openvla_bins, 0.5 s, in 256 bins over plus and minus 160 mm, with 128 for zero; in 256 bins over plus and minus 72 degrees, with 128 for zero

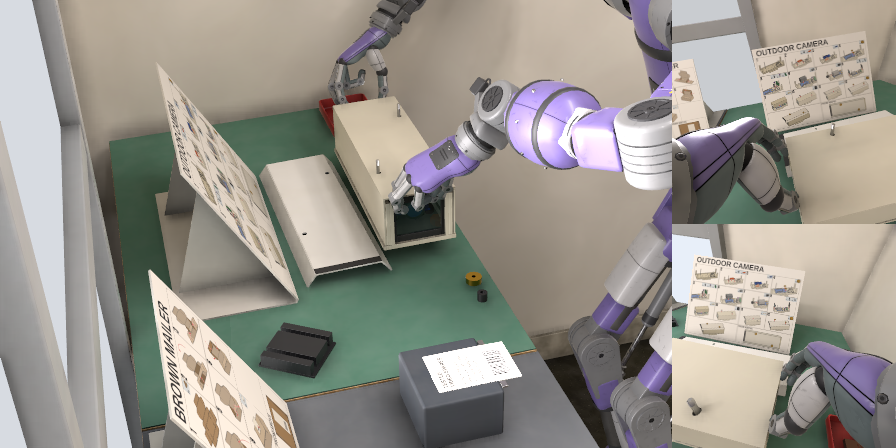R 51 -232 2012, 13 98 13, -99 13 -5, 52, tips 15 13 125, 24 80 125, 7 81 125, -10 41 66. L 136 -41 1694, -7 57 82, 93 -26 26, 52, tips 15 -13 124, 24 -80 126, 6 -81 125, -10 -40 67. Base. Camera 959, -6 -85 -53

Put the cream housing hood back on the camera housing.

128 128 130 128 128 128 163 128 124 127 128 131 128 128 130 128 128 128 128 129 130 127 128 128 128 162 127 131 128 127 124 127 128 126 128 128 128 128 128 128 128
